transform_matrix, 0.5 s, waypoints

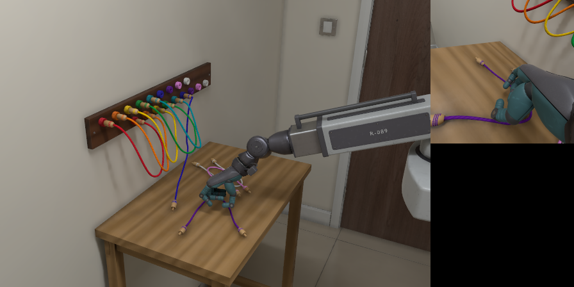R 651 185 29, -3 24 -97, 96 29 5, 12, tips 17 26 104, 17 69 106, 6 36 86, -8 31 78, -18 32 70. Base. Camera 188 1267 784, 36 -83 -42, -91 -40 1
matrix: -0.295 0.955 -0.025 0.651 0.926 0.293 0.239 0.185 0.236 0.047 -0.971 0.029; gripper: 0.012; thumb: 0.017 0.026 0.104; index: 0.017 0.069 0.106; middle: 0.006 0.036 0.086; ring: -0.008 0.031 0.078; little: -0.018 0.032 0.070
base: 0.000 0.000 0.000

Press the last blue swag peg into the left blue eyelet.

matrix: -0.324 0.946 -0.020 0.775 0.925 0.321 0.206 0.196 0.201 0.048 -0.978 0.025; index: 0.018 0.069 0.106; middle: 0.006 0.036 0.087
